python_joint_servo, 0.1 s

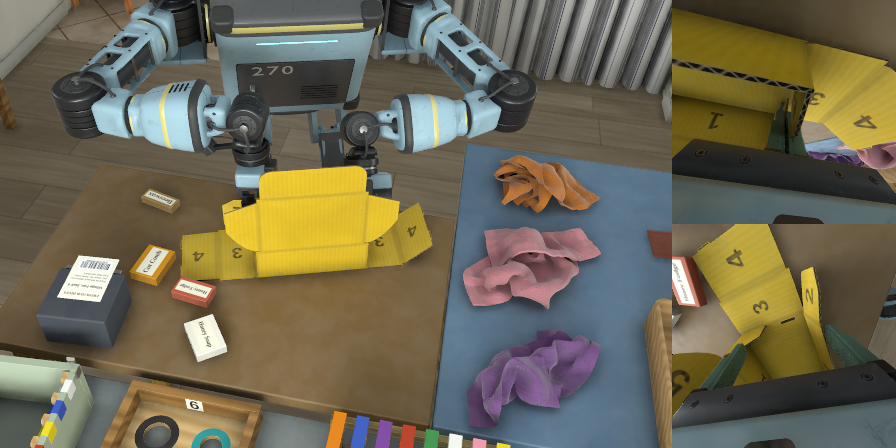R joints 119 33 -86 112 82 -91 -2, 485 -108 78, 13 1 -99, -98 16 -13, 110. L joints 112 32 -92 120 44 -86 89, 530 97 37, 58 -1 -82, 1 100 0, 2. Torso joints 344. Camera 1501 -100 1033, -71 10 -70, 12 99 2
right.servo_j([2.083, 0.569, -1.501, 1.953, 1.435, -1.592, -0.031])
right.gripper.move(0.110)
left.servo_j([1.946, 0.564, -1.600, 2.087, 0.768, -1.509, 1.547])
left.gripper.move(0.002)
torso.move(0.344)

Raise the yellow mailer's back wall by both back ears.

right.servo_j([2.071, 0.565, -1.507, 1.933, 1.418, -1.580, -0.045])
left.servo_j([1.944, 0.563, -1.602, 2.084, 0.770, -1.504, 1.543])
left.gripper.move(0.000)
